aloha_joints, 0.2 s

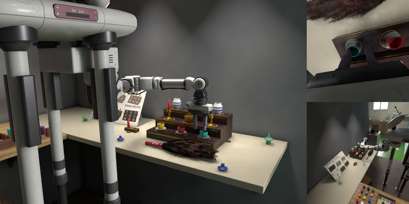R joints -27 88 88 106 92 92 100, 683 -211 103, 0 0 -100, -4 100 0, 39. Torso joints 645. Base. Camera -444 -776 485, 78 59 -20, 60 -80 -2
[-0.480, 1.535, 1.542, 1.848, 1.600, 1.608, 1.739, 0.36, 0.645, 0.000, 0.000, 0.000]

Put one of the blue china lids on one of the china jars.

[-0.613, 1.546, 1.529, 1.972, 1.578, 1.619, 1.747, 0.28, 0.645, 0.000, 0.000, 0.000]
